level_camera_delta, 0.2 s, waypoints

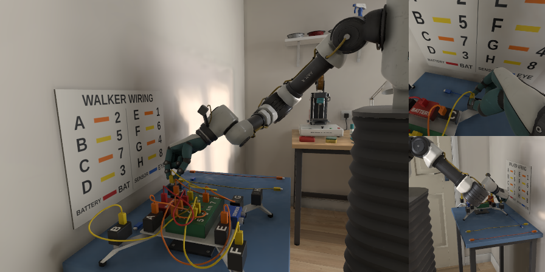R -98 220 664, -26 83 -50, -91 -4 42, 1, tips 16 35 124, 17 58 126, 7 45 63, -10 43 56, -22 42 51. Base. Camera 324, -1 16 99, 100 4 0

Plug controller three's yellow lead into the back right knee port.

R500501500500500500499t503530486i505470485m500500500r499500500l500500500 B500500500
